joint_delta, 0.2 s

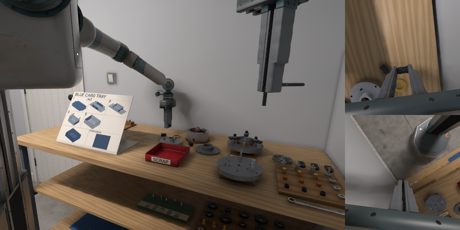R joints 115 71 -104 132 -78 92 -123, 425 -357 371, 0 0 -100, -6 100 0, 4. L joints 80 61 -114 79 91 -57 -30, 576 541 54, 0 -1 -100, 75 66 -1, 30. Torso joints 897. Base. Camera 167 -599 390, 35 91 -21, 93 -36 1

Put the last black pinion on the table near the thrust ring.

R500500500500500500500496 L470492502481498526492470 B500500500
